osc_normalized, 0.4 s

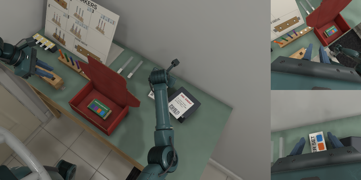R 735 -194 56, 61 -9 -79, -15 -99 0, 76. L 453 229 199, 32 -48 -81, -84 -55 -1, 24. Base. Camera 181 -221 869, 46 15 -88, 41 -91 6

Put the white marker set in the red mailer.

[0.049, -0.002, -0.162, 0.000, 0.000, 0.000, -0.39, 0.000, 0.000, 0.000, 0.000, 0.000, 0.000, 0.57, 0.000, 0.000, 0.000]
